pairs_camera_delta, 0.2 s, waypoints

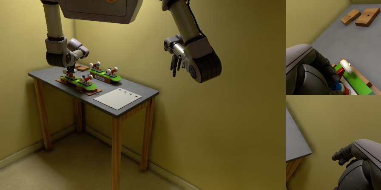R 179 -136 1126, -9 90 43, 10 -42 90, 96, tips 15 -12 123, 26 105 124, 5 106 125, -16 106 122, -40 102 103. L -505 -174 1372, -9 90 42, 68 36 -64, 13, tips 15 -33 124, 22 -61 126, 5 -60 125, -11 -40 66, -27 -38 59. Base. Camera 1348, 8 -90 -43

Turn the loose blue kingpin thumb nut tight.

R: position x=+0 y=+0 z=+0 rotation rx=+0.0 ry=+0.0 rz=-0.1 thumb thumb_x=+0 thumb_y=+0 thumb_z=+0 index index_x=+0 index_y=+0 index_z=+0 | L: rotation rx=-2.5 ry=+27.2 rz=+12.3 grip=-13 thumb thumb_x=+0 thumb_y=-10 thumb_z=-3 index index_x=+0 index_y=+6 index_z=-2 middle middle_x=+0 middle_y=+4 middle_z=-1 ring ring_x=+0 ring_y=+0 ring_z=-3 little little_x=+0 little_y=+0 little_z=-3 | base forward=+0 left=+0 turn_left=+0.1
